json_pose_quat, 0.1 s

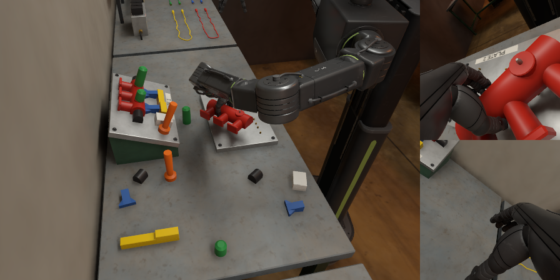R 411 -340 277, 0 0 -100, 100 0 0, 81, tips 13 -10 103, 18 89 104, 3 90 105, -11 90 102, -24 88 86. L 444 85 85, 3 -2 -100, 64 77 0, 42, tips 13 -11 105, 18 -66 105, 3 -66 105, -10 -66 102, -23 -62 92. Base. Camera 473 950 749, 2 -73 -68, -100 -3 0
{"right": {"position": [0.411, -0.340, 0.277], "rotation": [0.001, 0.707, 0.707, -0.001], "gripper": 0.081, "thumb": [0.013, -0.010, 0.103], "index": [0.018, 0.089, 0.104], "middle": [0.003, 0.090, 0.105], "ring": [-0.011, 0.090, 0.102], "little": [-0.024, 0.088, 0.086]}, "left": {"position": [0.444, 0.085, 0.085], "rotation": [0.016, 0.342, 0.939, -0.007], "gripper": 0.042, "thumb": [0.013, -0.011, 0.105], "index": [0.018, -0.066, 0.105], "middle": [0.003, -0.066, 0.105], "ring": [-0.010, -0.066, 0.102], "little": [-0.023, -0.062, 0.092]}, "base": [0.000, 0.000, 0.000]}

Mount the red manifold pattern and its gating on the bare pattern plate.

{"right": {"position": [0.410, -0.340, 0.276]}, "left": {"position": [0.438, 0.040, 0.083], "rotation": [0.007, 0.478, 0.879, -0.002], "gripper": 0.027, "thumb": [0.013, -0.047, 0.094], "index": [0.017, -0.047, 0.101], "middle": [0.004, -0.054, 0.102], "ring": [-0.011, -0.061, 0.101], "little": [-0.023, -0.059, 0.092]}}
